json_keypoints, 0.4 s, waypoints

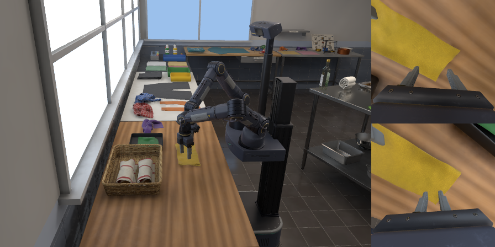R 442 78 50, 4 0 -100, 57 -82 2, 26. L 479 261 55, -5 0 -100, -44 90 2, 72. Base. Camera 616 1813 905, -8 -92 -39, -100 8 2
{"right": {"points": [437.8, 77.8, 170.2, 429.1, 96.9, 49.9, 455.5, 59.2, 50.8]}, "left": {"points": [484.6, 261.2, 174.9, 458.9, 302.2, 55.9, 499.5, 219.8, 54.2]}, "base": [0.0, 0.0, 0.000]}

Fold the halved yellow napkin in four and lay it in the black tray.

{"right": {"points": [412.1, 92.1, 176.0, 407.6, 116.9, 55.4, 430.7, 66.0, 57.0]}, "left": {"points": [508.4, 244.3, 179.7, 486.7, 284.6, 60.9, 513.3, 203.9, 59.1]}}
